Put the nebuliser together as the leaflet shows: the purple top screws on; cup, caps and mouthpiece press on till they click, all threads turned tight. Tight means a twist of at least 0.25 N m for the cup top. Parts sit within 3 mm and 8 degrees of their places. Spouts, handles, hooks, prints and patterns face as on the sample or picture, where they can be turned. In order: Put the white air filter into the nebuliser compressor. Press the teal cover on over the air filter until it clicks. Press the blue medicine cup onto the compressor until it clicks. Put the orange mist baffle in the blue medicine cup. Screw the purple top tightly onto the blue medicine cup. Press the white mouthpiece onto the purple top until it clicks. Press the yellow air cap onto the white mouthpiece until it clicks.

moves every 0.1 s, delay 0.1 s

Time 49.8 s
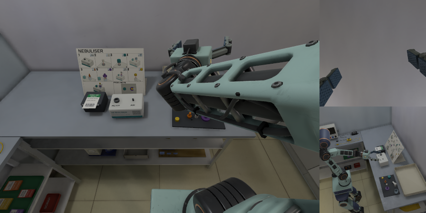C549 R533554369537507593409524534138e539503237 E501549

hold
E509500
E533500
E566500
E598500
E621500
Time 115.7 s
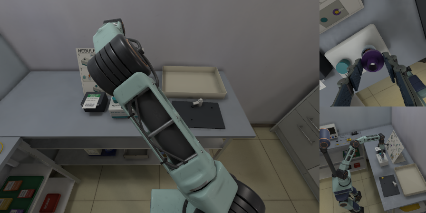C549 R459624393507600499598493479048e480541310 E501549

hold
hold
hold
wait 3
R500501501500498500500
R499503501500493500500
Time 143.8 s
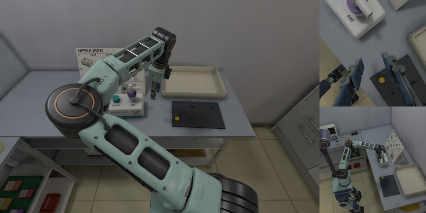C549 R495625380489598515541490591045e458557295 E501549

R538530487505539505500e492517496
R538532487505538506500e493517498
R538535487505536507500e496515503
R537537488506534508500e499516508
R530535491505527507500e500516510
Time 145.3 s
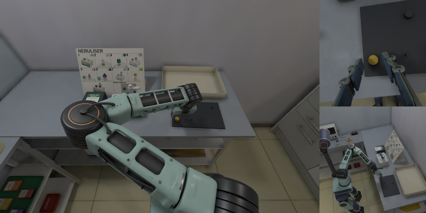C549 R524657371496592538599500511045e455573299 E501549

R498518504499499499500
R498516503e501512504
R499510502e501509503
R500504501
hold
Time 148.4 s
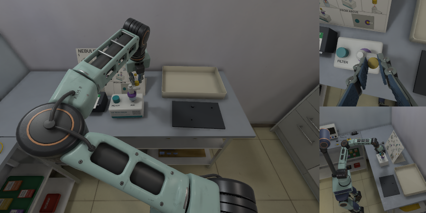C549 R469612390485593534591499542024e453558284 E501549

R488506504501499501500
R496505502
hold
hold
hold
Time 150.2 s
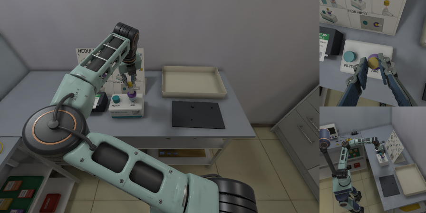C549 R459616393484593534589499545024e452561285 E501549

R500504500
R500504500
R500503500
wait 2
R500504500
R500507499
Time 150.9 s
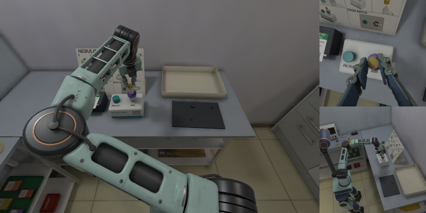C549 R459618393484593534589499545024e452562285 E501549

R500510499
R500512499499500499500
R500515499
R500517499
R501517499
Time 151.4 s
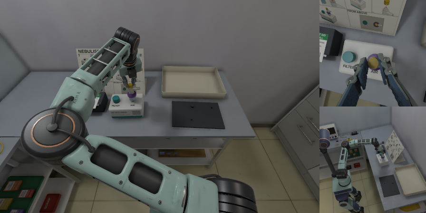C549 R459618394484592535590499545024e451562284 E501549

hold
hold
hold
R500508500
R500504501
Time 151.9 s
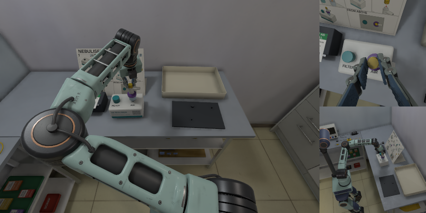C549 R459619393483592535589499545024e451562284 E501549

R500502501
R500500500
R500499500
Re500503502
hold
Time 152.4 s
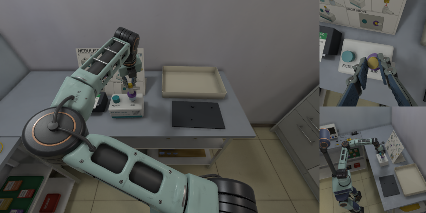C549 R459619393484593534589499545023e452562284 E501549

hold
R500499500500500500517
hold
hold
hold
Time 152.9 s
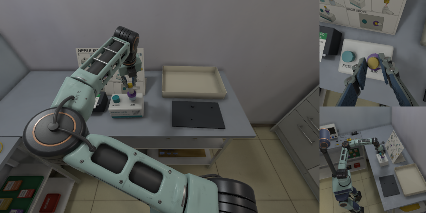C549 R459618393485593534589499545034e452562285 E501549

hold
hold
R501497500500500500539
R501491499
R503483495
R505478489
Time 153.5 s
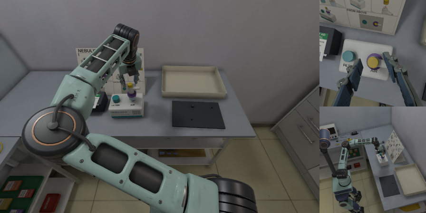C549 R460616393485593534589499545050e452561284 E501549

R509475481
R513474475
R514480475e500489482
R512486478e499493485
R508491484
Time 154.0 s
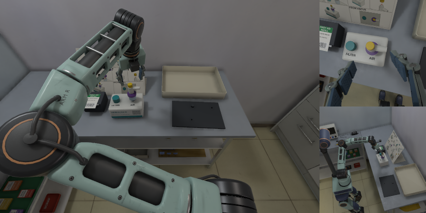C549 R466603382484593534590499545080e452554276 E501549

R505495491
R503498496
hold
hold
hold
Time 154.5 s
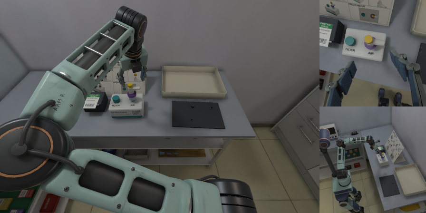C549 R468601378485593534589499545080e452552272 E501549

hold
hold
hold
hold
hold
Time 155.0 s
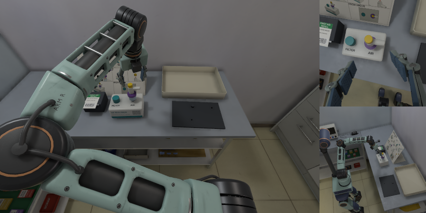C549 R468601378485593534589499545080e452552272 E501549

hold
hold
hold
hold
hold
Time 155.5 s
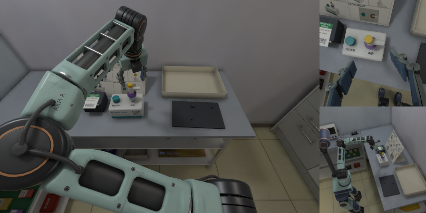C549 R468601378485593534589499545080e452552272 E501549

done
